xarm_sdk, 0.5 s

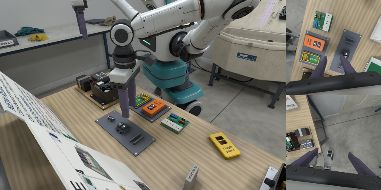R 440 -159 1103, 0 0 -100, 0 -100 0, 128. L 381 364 952, 0 -1 -100, 66 75 -1, 54. Base. Camera 517 820 1319, -32 -77 -55, -92 40 -2
right.set_servo_cartesian([440.0, -158.6, 1103.1, 180.0, 0.0, 0.0])
right.set_gripper_position(850)
left.set_servo_cartesian([381.2, 364.4, 952.2, -179.7, 0.2, 138.9])
left.set_gripper_position(361)
base.move(0.0, 0.0, 0.0)

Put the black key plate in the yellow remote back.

right.set_servo_cartesian([440.0, -158.7, 1103.0, 180.0, 0.0, 0.0])
left.set_servo_cartesian([407.1, 396.8, 952.1, -179.9, 0.1, 187.0])
base.move(0.2, 0.0, 0.0)
